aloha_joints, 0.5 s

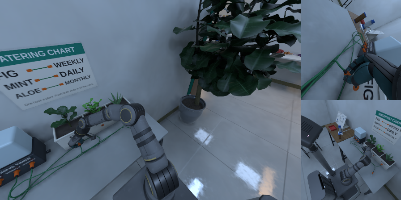R joints 14 50 45 87 -1 28 -82, 545 244 55, 28 -1 -96, 3 100 0, 10, tips 12 27 104, 18 49 105, 3 50 106. Torso joints 525. Base. Camera 5 103 688, 59 -50 -63, -65 -76 0
[0.249, 0.880, 0.788, 1.516, -0.018, 0.491, -1.432, 0.13, 0.012, 0.027, 0.104, 0.018, 0.049, 0.105, 0.003, 0.050, 0.106, 0.525, 0.000, 0.000, 0.000]

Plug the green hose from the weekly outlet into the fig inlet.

[0.224, 0.912, 0.774, 1.445, -0.027, 0.525, -1.432, 0.00, 0.014, 0.037, 0.101, 0.017, 0.043, 0.103, 0.003, 0.047, 0.104, 0.525, 0.000, 0.000, 0.000]
